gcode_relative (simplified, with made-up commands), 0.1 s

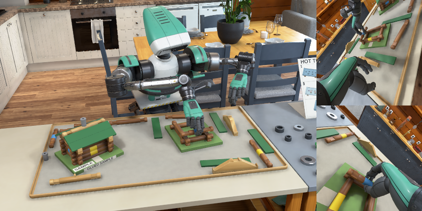R 670 -82 894, 0 -1 -100, 100 -9 0, 15, tips 15 32 124, 24 61 126, 7 62 125, -10 43 56, -22 42 51. L 502 219 908, 2 1 -100, -62 78 0, 32, tips 15 -23 124, 24 -70 125, 6 -70 125, -10 -40 66, -22 -39 59. Base. Camera 1822 -694 1627, -85 32 -42, 37 93 -4

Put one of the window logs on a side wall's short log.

T1 G91 G1 X-1.1 Y-0.1 Z-1.3 A0.1 B-0.5 C-0.5 S0.3
T2 G91 G1 X0.0 Y0.0 Z0.0 A0.0 B0.0 C0.0 S32.2
